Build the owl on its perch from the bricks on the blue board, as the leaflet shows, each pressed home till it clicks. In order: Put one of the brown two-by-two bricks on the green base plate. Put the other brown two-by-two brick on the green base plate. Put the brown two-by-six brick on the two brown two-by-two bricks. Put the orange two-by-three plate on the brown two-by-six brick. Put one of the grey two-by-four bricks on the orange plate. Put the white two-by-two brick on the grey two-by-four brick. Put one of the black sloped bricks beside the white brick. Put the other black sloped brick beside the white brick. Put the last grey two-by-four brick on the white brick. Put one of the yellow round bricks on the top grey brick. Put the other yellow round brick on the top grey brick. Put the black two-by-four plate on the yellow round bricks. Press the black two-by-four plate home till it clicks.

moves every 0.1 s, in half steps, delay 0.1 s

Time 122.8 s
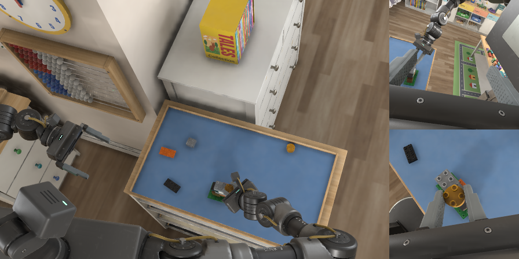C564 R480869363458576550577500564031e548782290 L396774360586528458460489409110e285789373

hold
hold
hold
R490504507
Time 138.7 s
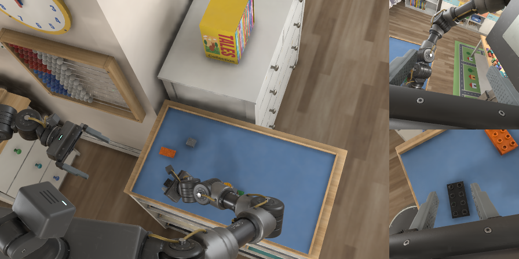C564 R421894379448576539560500580052e509816322 L396774361586528458460489409110e285789373

R498504501
R496504504
R496502504
hold
hold
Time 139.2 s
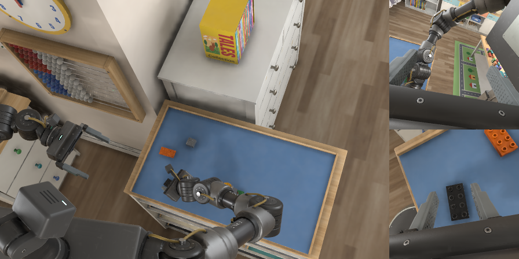C564 R420895380448576539560500580052e508816323 L396774361586528458460489409110e285789373

hold
R498516496
R498528496
R498532496
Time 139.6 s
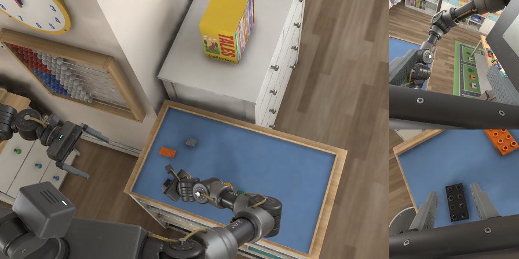C564 R420897380448576538560500580052e507818323 L396774361586528458460489409110e285789373

R501528497
R500520496
hold
hold
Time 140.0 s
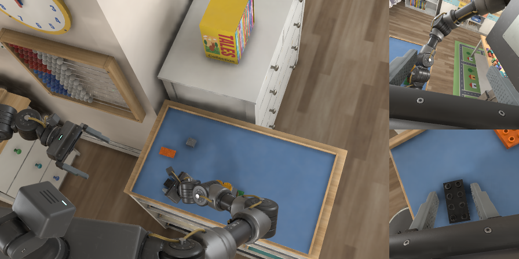C564 R420901380448576539560500580052e505819322 L396774361586528458460489409110e285789373

R501500497500500500460
R502500499500500500460
R502500499500500500460
R501502497500500500460
hold
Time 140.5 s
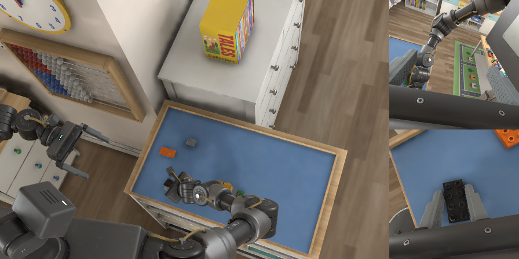C564 R420901380448576538560500580031e505819322 L396774361586528458460489409110e285789373

hold
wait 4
R501476497
R505448497
R526426494500498500500
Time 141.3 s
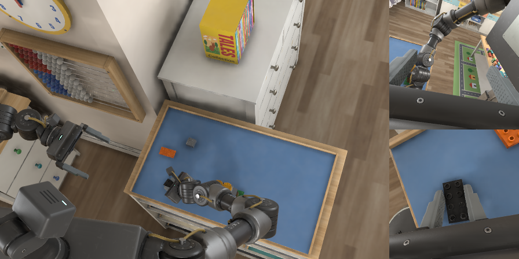C564 R420898379448576539560500580031e508817323 L396774361586528458460489409110e285789373

R549418487500494500500
R567416482500490500500
R575416480501488502500
R579418478501488502500
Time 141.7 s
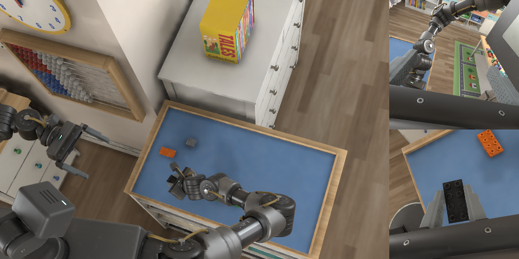C564 R428883377447576537557500582031e519809322 L396774361586528458460489409110e285789373

R578422477500488500500
R584434476500488500500
R592446474500488500500
R602466471498486501500
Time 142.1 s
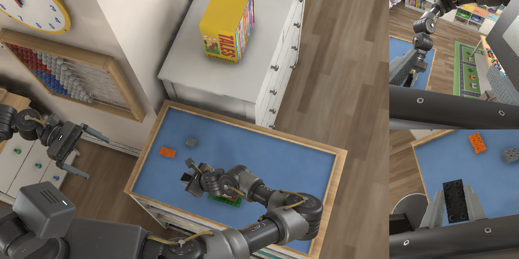C564 R448865372444576532549499587031e538790313 L396774361586528458460489409110e285789373

R608486470498484501500
R607506473500484500500
R603516473500486500500
R586518475500488500500
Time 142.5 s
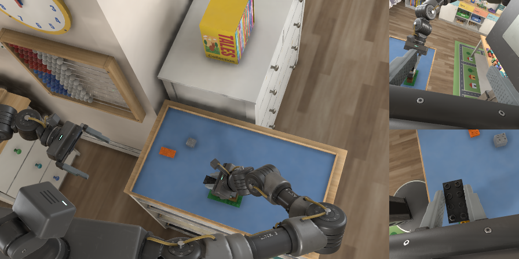C564 R469863367440576525539500592031e546780302 L396774360586528458460489409110e285789373

R562514480500492500500
R534510487500496500500
hold
hold
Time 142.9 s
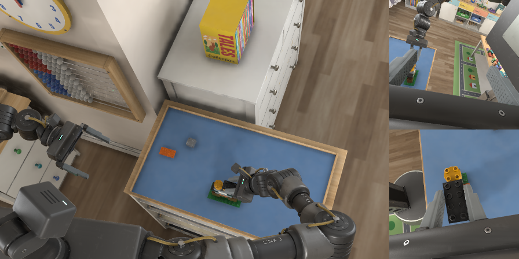C564 R481865364439576523535500594031e547778299 L396774360586528458460489409110e285789373

hold
hold
R482504505
R463506512
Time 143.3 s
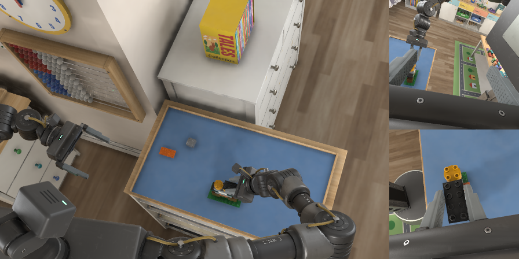C564 R481865364439576522535500594031e547778299 L396774361586528458460489409110e285789373

R456506515
R460504513e482516540
R475506508
R489510501500498500500
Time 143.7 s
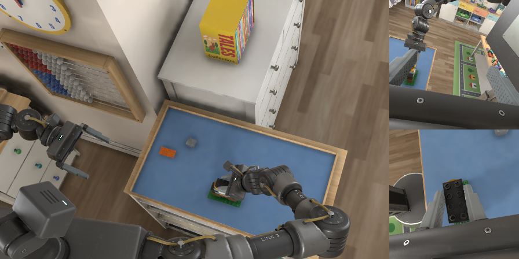C564 R472866367439576522534500594031e545781305 L396774361586528458460489409110e285789373

R501510497
R503508496
R501508497
R498510496
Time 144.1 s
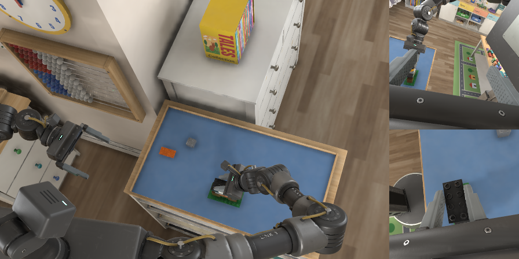C564 R472868367439576522534500594031e544782306 L396774360586528458460489409110e285789373

R498512496
R498516496
R499520498499500498500
R499524498498500496500
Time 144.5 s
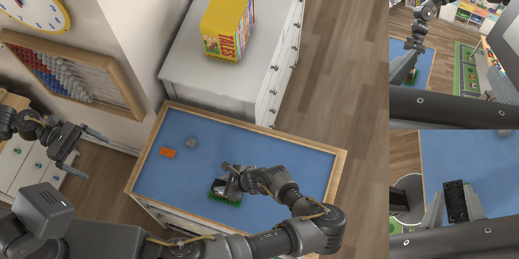C564 R472869367439576522534500594031e544782306 L395774360586528458460489409110e285789373

hold
R501520497
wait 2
R501512497
R501504497500500500515
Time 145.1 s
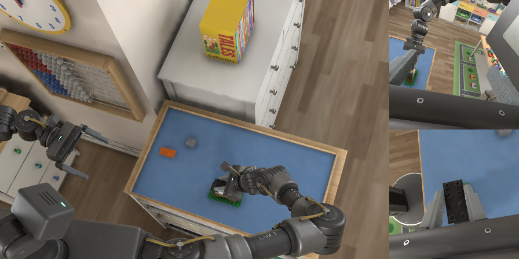C564 R471869367439576522534500594031e544783306 L395774360586528458460489409110e285789373

R501502497
hold
hold
hold
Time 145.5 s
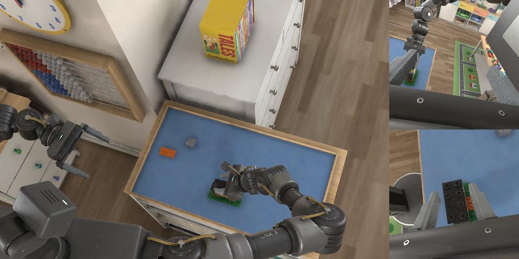C564 R472869367439576522534500594046e544783306 L396774361586528458460489409110e285789373

hold
R501498497
R501486497
R501474497500500500466
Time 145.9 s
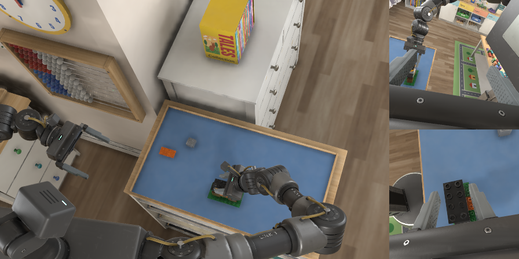C564 R472868367439576522534500594046e544782306 L396774361586528458460489409110e285789373

R503478496
R506490495
R506506495
R504516498
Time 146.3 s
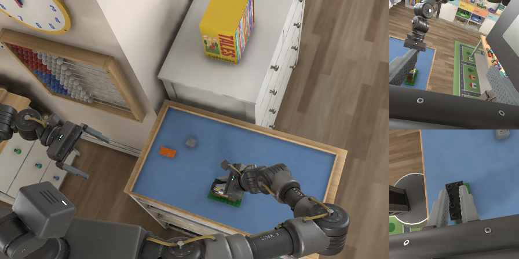C564 R473865367439576522534500594012e545780305 L396774360586528458460489409110e285789373

R501524497
R499528498
R501532497
R500540496
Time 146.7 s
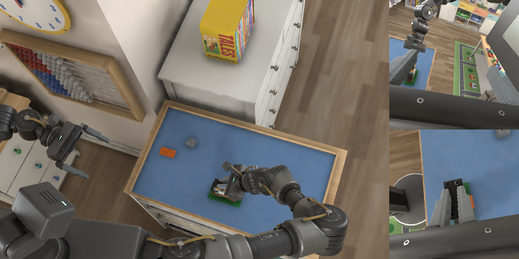C564 R473868367438575523534499594012e544782305 L395774360586528458460489409110e285789373

R500540496
hold
hold
hold
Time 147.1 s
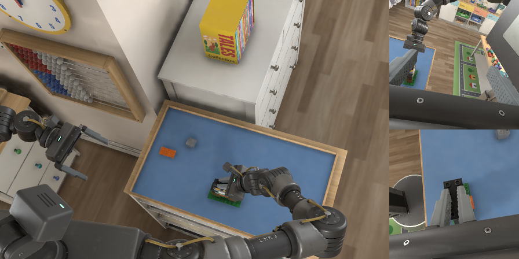C564 R473868367437574523534499594012e544782305 L395774360586528458460489409110e285789373

R500512496
R501486497
R497476499
R500476500
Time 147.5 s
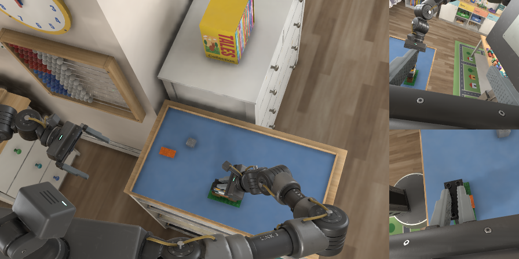C564 R473865367439576522534500594012e545780304 L396775361586528458460488409110e285789373

R499488494
hold
hold
hold
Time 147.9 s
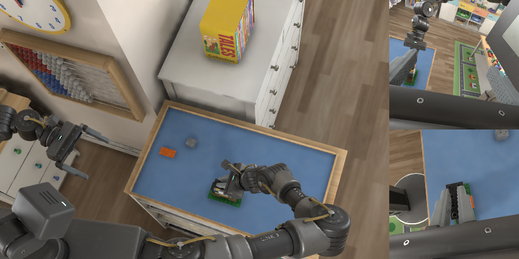C564 R472863367439576522534500594012e546779304 L395774360586528458460489409110e285789373

hold
hold
hold
R497502495
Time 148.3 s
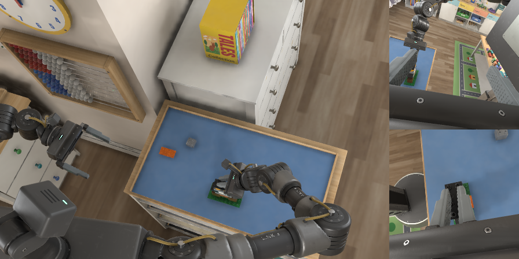C564 R473864367439576522534500594012e546779304 L396774361586528458460489409110e285789373

hold
R501504497
hold
hold
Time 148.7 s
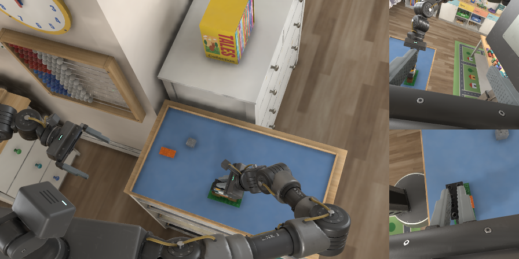C564 R473864367439576522534500594012e545780304 L396774361586528458460489409110e285789373

R521496510501510502500
R543490523502522504500
R562486534503530505500
R572482540504534507540
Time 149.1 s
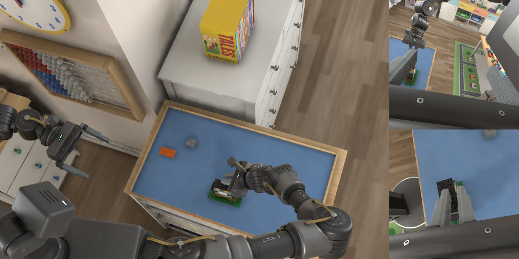C564 R478862370440575528543500590012e546778302 L396774361586528458460489409110e285789373

R577482542505536506540
R577482542504536504540
R577484542504536504540
R575482543504536504540
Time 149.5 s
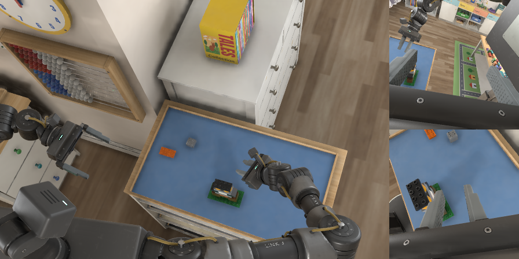C564 R496858381448571547567500574046e549774295 L396774361586528458460489409110e285789373

R579482541506536504540
R577482542506534504540
R566486534506530504535
R554488527505526502500
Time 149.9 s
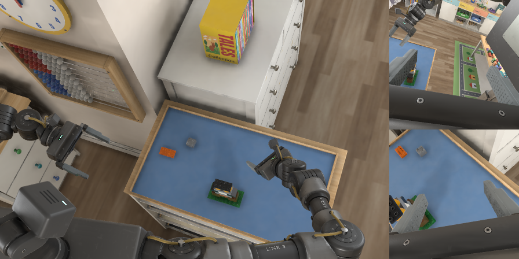C564 R510854389457568559581500558096e550773293 L396774360586528458460489409110e285789373

R530494514503516501500
R511498504
hold
hold
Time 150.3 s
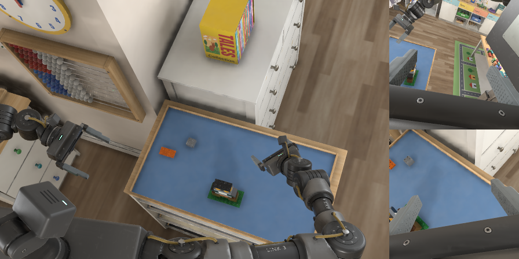C564 R516853392463567564586500550110e550773291 L396774361586528458460489409110e285789373

hold
hold
hold
hold
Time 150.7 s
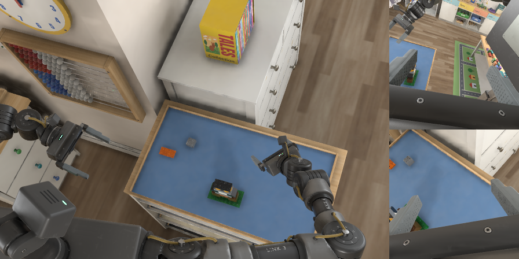C564 R516853392463567564586500550110e550773291 L396774361586528458460489409110e285789373

hold
hold
hold
hold
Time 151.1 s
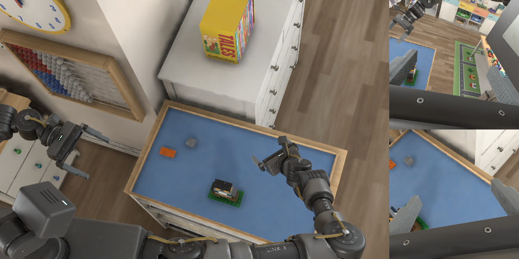C564 R516853392463567564586500550110e550773291 L396774361586528458460489409110e285789373

done
